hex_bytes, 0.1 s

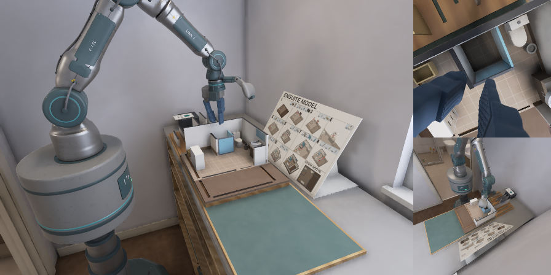R 29 369 996, 4 100 1, 91 -3 -40, 20. Base. Camera 562, -3 41 91, 100 7 0

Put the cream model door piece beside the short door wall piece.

8B16E77FB8267F166CC87800800800
